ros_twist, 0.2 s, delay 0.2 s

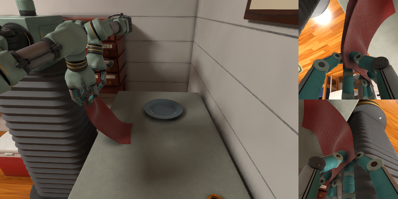R 331 -269 199, -10 28 -96, -99 -1 10, 0, tips 0 -10 148, 5 4 148, -5 5 148. L 327 -180 198, -9 -31 -95, 100 -1 -9, 0, tips 0 10 148, 4 -5 148, -5 -3 148. Camera 584 -812 500, -3 88 -47, 100 4 1

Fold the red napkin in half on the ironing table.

right_twist: {linear: {x: 0.000, y: 0.000, z: 0.000}, angular: {x: 0.00, y: 0.00, z: 0.00}}
right_gripper: {position: 0.044}
right_thumb: {thumb_x: 0.000, thumb_y: 0.000, thumb_z: 0.000}
right_index: {index_x: 0.000, index_y: 0.000, index_z: 0.000}
right_middle: {middle_x: 0.000, middle_y: 0.000, middle_z: 0.000}
left_twist: {linear: {x: -0.001, y: 0.002, z: -0.002}, angular: {x: 0.01, y: 0.02, z: 0.00}}
left_gripper: {position: 0.042}
left_thumb: {thumb_x: 0.000, thumb_y: 0.000, thumb_z: 0.000}
left_index: {index_x: 0.000, index_y: 0.000, index_z: 0.000}
left_middle: {middle_x: 0.000, middle_y: 0.000, middle_z: 0.000}
